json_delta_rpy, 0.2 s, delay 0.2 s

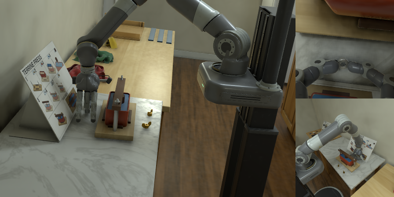R 607 -106 850, -7 0 -100, 0 100 0, 15, tips 0 -23 158, 30 124 157, 0 15 161, -30 125 157. Base. Camera 500 1676 1654, -7 -92 -38, -99 4 11

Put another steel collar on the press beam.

{"arm": {"position": {"x": 0.2, "y": 0.0, "z": 1.7}, "grip": 0.00, "thumb": {"thumb_x": 0.0, "thumb_y": 2.5, "thumb_z": -1.2}, "index": {"index_x": 0.0, "index_y": -7.5, "index_z": 5.8}, "middle": {"middle_x": 0.0, "middle_y": -3.8, "middle_z": -1.9}, "ring": {"ring_x": 0.0, "ring_y": -6.9, "ring_z": 5.9}}}
